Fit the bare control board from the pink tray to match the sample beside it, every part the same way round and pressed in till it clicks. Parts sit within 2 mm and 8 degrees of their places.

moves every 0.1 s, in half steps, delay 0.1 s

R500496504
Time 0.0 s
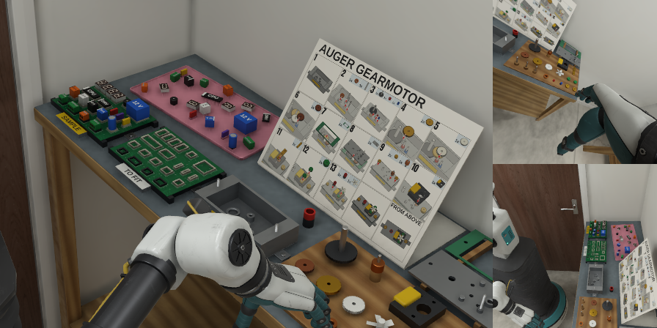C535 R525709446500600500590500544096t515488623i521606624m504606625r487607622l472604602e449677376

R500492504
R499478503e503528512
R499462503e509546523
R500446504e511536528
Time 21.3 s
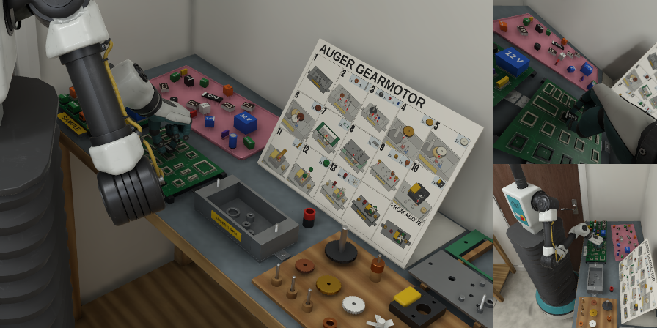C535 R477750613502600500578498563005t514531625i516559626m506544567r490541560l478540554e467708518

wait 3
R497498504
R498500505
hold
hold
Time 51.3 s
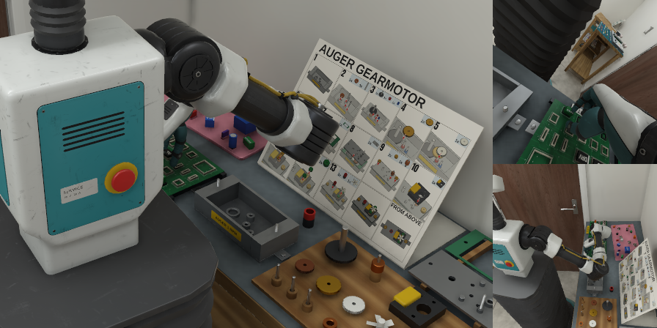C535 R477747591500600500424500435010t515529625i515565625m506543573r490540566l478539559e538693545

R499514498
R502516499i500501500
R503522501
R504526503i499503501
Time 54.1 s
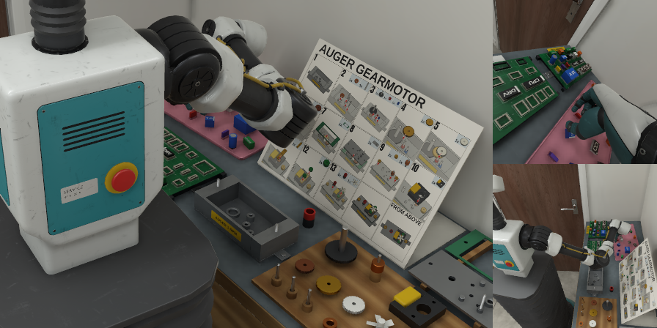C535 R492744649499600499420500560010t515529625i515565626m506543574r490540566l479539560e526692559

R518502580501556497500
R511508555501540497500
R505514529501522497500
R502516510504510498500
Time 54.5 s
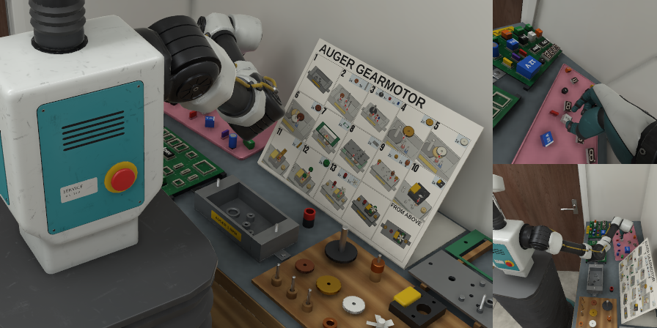C535 R495746662500600499441501581010t515529625i515565626m506543574r490540566l479539560e515693565

R500512500
hold
R498498496
hold
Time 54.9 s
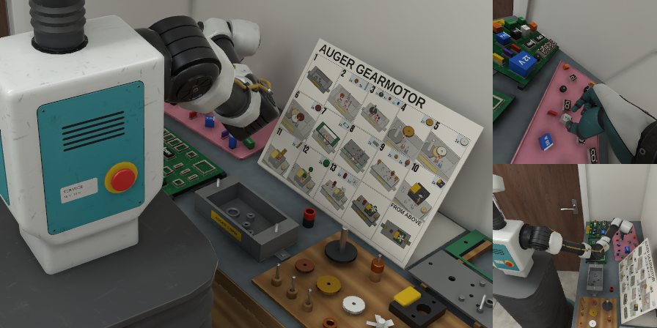C535 R495748663500600500442500582010t515529625i515565626m506543574r490540566l479539560e514694564

hold
hold
hold
R499494494
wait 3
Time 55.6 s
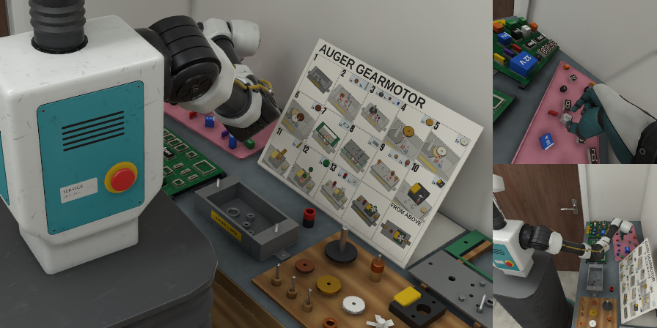C535 R495748663500600500442500582010t515529625i515565626m506543574r490540566l479539560e514694564

R500506496
R502516495
R499524494
R498522496t500506500i501494500
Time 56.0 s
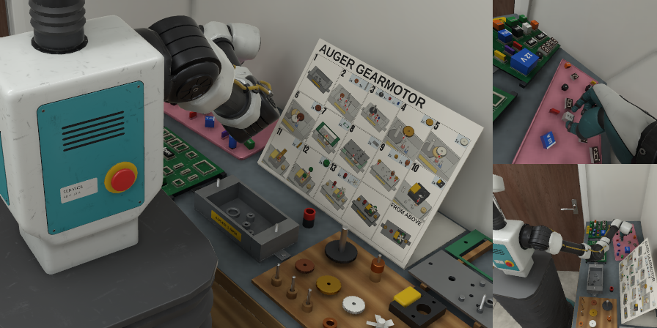C535 R495751662500600500442500582010t515529625i515565626m506543574r490540566l479539560e514695564

R498514496
R499504498t500506500i501494500
Rt500503499i500497499
Rt501505498i501494498m500500498r500500498l500500498
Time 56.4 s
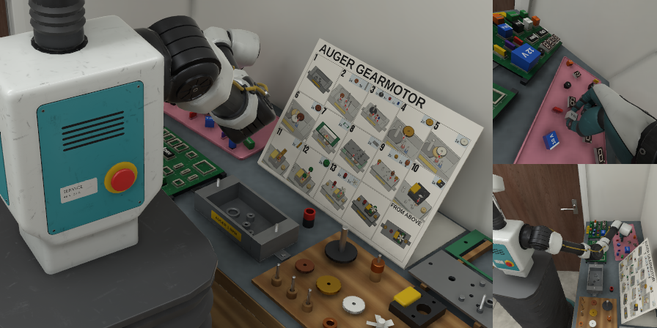C535 R495754662500600500442500582005t515532625i516561626m506543574r490540566l479539559e512695564

Rm500500497r500500497
Rm500500497l500500497
Rm500500497r500500497
hold
Rt500505499i500496499m500500497r500501498l500501498
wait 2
R500490496
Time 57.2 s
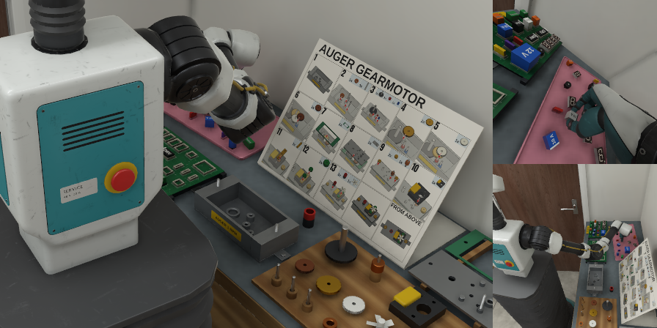C535 R495754662500600500442500582005t515532625i515560626m507544568r490541561l479541555e512695564

R500478496500498500500
R497462495
R496452491500492500500
R486454476500478500500
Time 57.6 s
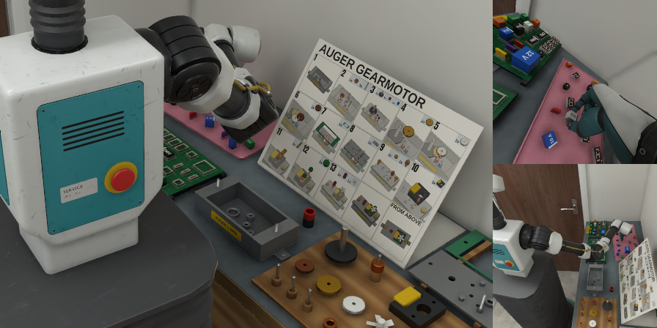C535 R495749662500600500441500581005t515532625i515560626m507544568r490541561l479541555e515694563

R475464457500462500500
R461480437500444500500
R452490423498430501500
R447496417498420501500
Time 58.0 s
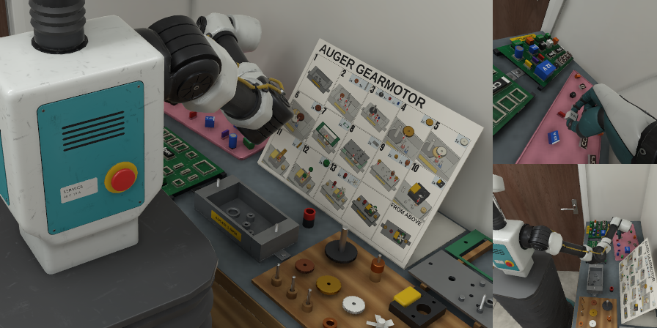C535 R489744653500600500420500560005t515532625i515560626m507544568r490541561l479541555e522693560

R444496416498418501500
R444498414498418501500
R444496414498420501500
R444496414500418500500
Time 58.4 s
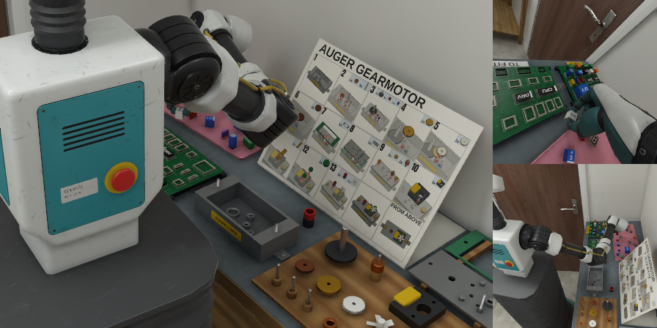C535 R479744636501600500400501508005t515532625i515560626m507544568r490541561l479541555e521695559

R444496416500418500500
R449498420498422501500
R454498427497430499500
R464504444497448499500
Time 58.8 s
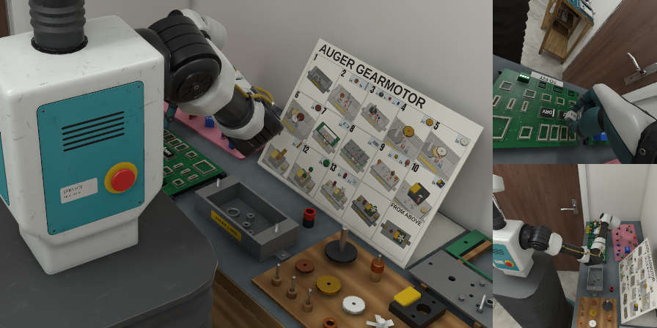C535 R469744620500600500411501455005t515532625i515560626m507544568r490541561l479541555e512700558

R475510466498468501500
R487516482500484500500
R496516491
R500510496
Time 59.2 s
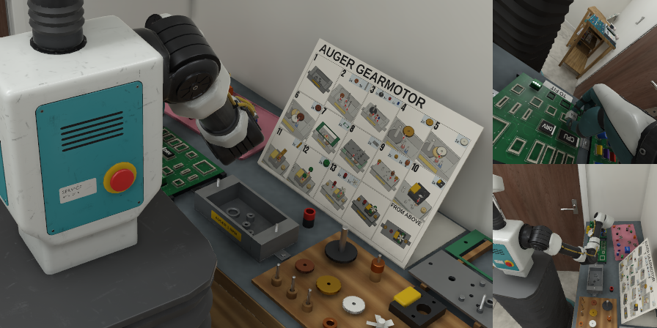C535 R464747613501600500422501437005t515532625i515560626m507544568r490541561l479541555e507703557

hold
R499498498
hold
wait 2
R497500499498500501500
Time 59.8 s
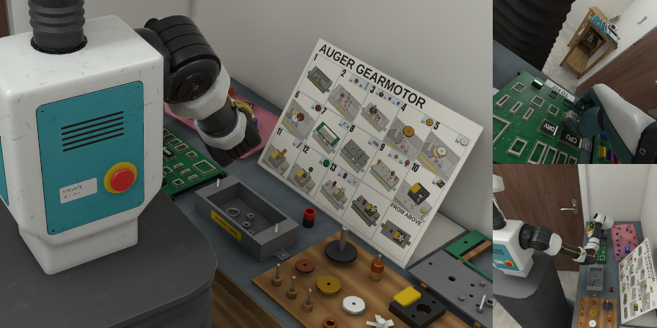C535 R465748613501600500422501437005t515532625i515560626m507544568r490541561l479541555e507703557

R497502499
R496504497499500503500
R498506496
R499508498
